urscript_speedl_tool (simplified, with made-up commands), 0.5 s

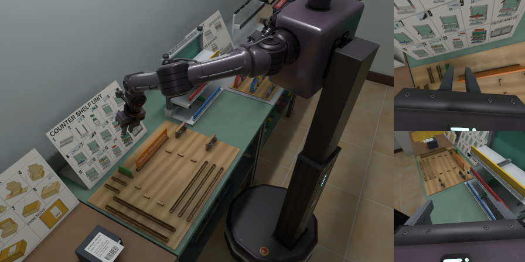R 255 824 1410, -66 54 -52, -62 0 79, 110. L -297 942 991, -31 95 11, 73 16 66, 22. Base. Camera 1137, 0 69 72, 100 0 0

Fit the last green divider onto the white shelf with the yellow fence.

right: speedl(in_tool([0.000, 0.000, 0.001, 0.00, 0.00, 0.00]), a=5)
right: rq_move(0)
left: speedl(in_tool([-0.133, -0.098, 0.152, -0.09, 0.05, -0.62]), a=5)
left: rq_move(204)
set_base([0.000, 0.000, 0.000])
